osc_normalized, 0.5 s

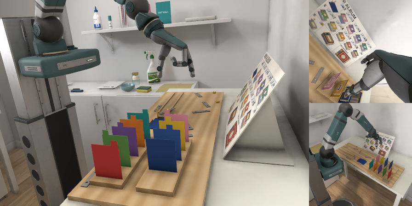R 638 5 260, 6 -19 -98, 97 25 1, 61, tips 15 -5 124, 15 99 126, 6 43 74. Base. Camera 992 -650 414, -53 79 -31, 84 53 -9

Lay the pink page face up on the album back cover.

[0.000, 0.000, -0.273, 0.000, 0.000, 0.000, -0.28, 0.000, 0.000, 0.000, 0.000, 0.000, 0.000, 0.000, 0.000, 0.000, 0.000, 0.000, 0.000]
